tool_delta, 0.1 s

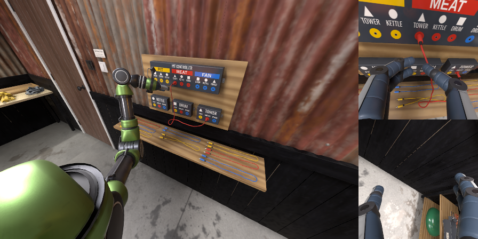R 380 777 110, 61 47 64, 66 -74 -9, 126, tips 0 -75 146, 12 74 147, -12 74 147. L -80 245 677, 54 43 72, 82 -4 -58, 14, tips 0 16 145, 12 -14 146, -12 -16 147. Base. Head 27 34. Camera 1515, 0 57 82, 100 0 0

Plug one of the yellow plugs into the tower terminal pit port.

R500500500t500500500i500500500m500500500 L453502504519506490501t500500500i500500500m500500500 B500500500
